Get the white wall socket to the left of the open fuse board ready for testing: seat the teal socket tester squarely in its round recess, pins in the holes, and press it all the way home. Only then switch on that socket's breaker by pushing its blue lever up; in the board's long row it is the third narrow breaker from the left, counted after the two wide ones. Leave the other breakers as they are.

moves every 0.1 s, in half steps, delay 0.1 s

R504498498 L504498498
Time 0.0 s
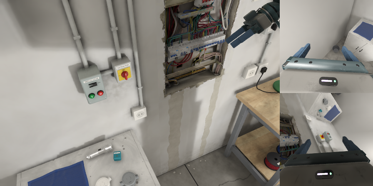C543 R575599417423563492479462410110e679630410 L431606151426564519543525587110e552610125

R504502498e500504500 L504500498
R504510498e500512500 L504510498e500512500
R504524498e500528500 L504524498e500528500
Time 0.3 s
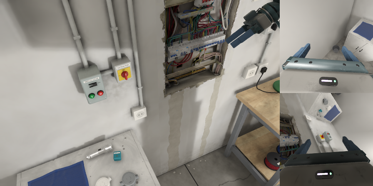C543 R575600417423563492478462410110e680630410 L431606151426564519543525587110e552610125

R504540498e497546503 L504540498e499544498
R502556499e486574514 L502556499e498562496
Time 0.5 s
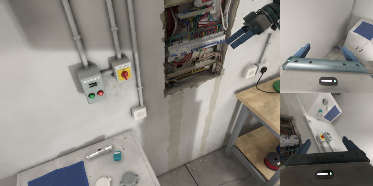C543 R575601417423563491478462410110e679631410 L431608150426564519543525587110e552611125

R502564499e478588520 L502562499e498568494
R503562501e485580515 L503560501e498566496
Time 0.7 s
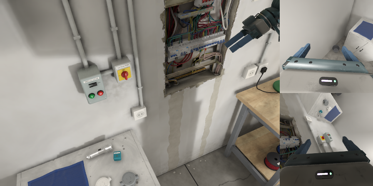C543 R575605417423563491479462410110e679636411 L431612150426564519543525587110e552616125

R503558501e494566507 L503556501e499560498
R504554500e498558501 L504554500e500558500
